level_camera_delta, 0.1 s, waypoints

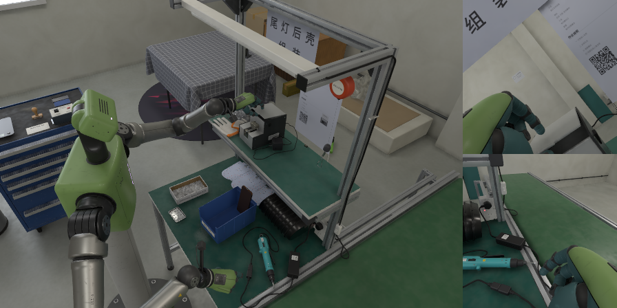R -13 1142 648, 11 84 53, 98 -1 -19, 47, tips 15 4 124, 15 89 125, 7 44 74, -10 40 66, -22 39 59. L 119 821 1253, 59 74 33, -65 67 -36, 12, tips 15 -27 124, 15 -66 126, 6 -44 74, -10 -40 66, -22 -39 60. Camera 1329, 0 65 76, 100 0 0

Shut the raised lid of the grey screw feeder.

R500500500500501500499t500500500i500500500m500500500r500500500l500500500 L496504497500500500499t500499500i500500500m500500500r500500500l501500500
